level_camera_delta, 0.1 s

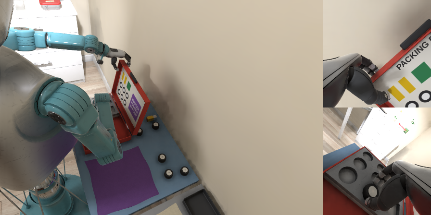R -235 928 789, 0 100 0, -47 0 88, 43, tips 15 18 124, 21 75 126, 4 77 125. L -107 721 970, 27 95 15, -84 30 -45, 50, tips 15 -14 124, 21 -79 125, 4 -79 125. Base. Camera 986, 12 72 68, 99 -16 0

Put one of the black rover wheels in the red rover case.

R509485489500499501493t500504500i500496500m500496500 L500500500500500500499t500500500i500501500m500500500 B500500500
